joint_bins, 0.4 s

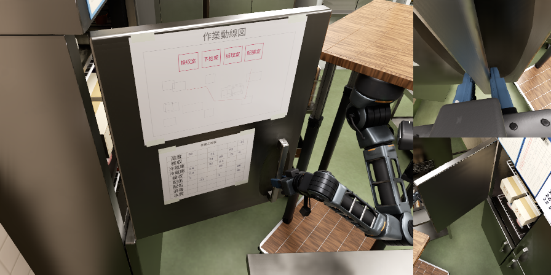R joints -58 52 69 128 -106 -92 41, 651 -121 1072, -26 -72 -64, -94 34 0, 25. Torso joints 369. Camera 1391 207 1897, -57 -52 -63, -68 73 1

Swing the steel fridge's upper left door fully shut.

159 117 136 160 176 151 65 3 128
